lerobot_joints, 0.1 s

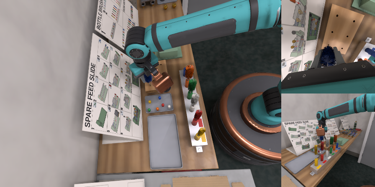R joints 22 7 98 0 75 -127, 675 -252 100, 0 0 -100, -97 -26 0, 35. Camera 709 144 731, 3 -46 -89, -94 29 -18
{"j1.pos": 22.3, "j2.pos": 7.2, "j3.pos": 97.7, "j4.pos": -0.2, "j5.pos": 75.1, "j6.pos": -127.3, "grip.pos": 32}

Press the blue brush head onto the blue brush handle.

{"j1.pos": 22.4, "j2.pos": 6.5, "j3.pos": 95.2, "j4.pos": -0.2, "j5.pos": 78.2, "j6.pos": -127.3, "grip.pos": 0}
